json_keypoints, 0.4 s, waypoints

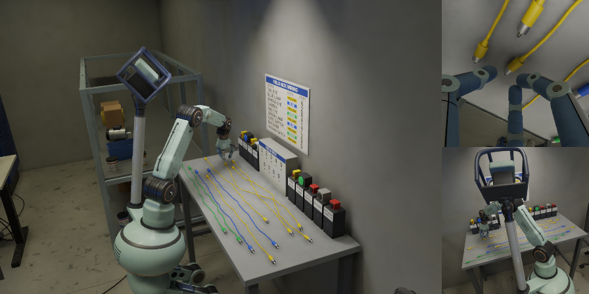R 474 333 56, 9 23 -97, -99 9 -7, 20, tips 0 -34 147, 9 5 147, -9 5 147. Base. Camera -449 -1506 937, 41 84 -37, 88 -46 -7
{"arm": {"points": [462.9, 305.3, 172.4, 493.4, 331.3, 57.6, 453.7, 334.9, 54.8], "thumb": [0.0, -34.0, 146.6], "index": [8.7, 5.0, 146.6], "middle": [-8.7, 4.9, 146.6]}, "base": [0.0, 0.0, 0.000]}

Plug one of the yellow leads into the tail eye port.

{"arm": {"points": [453.8, 301.0, 136.1, 483.8, 327.1, 21.1, 444.3, 330.8, 18.5], "thumb": [0.0, -34.7, 147.2], "index": [8.6, 5.0, 146.7], "middle": [-8.6, 4.9, 146.7]}, "base": [-0.4, -0.2, 0.000]}
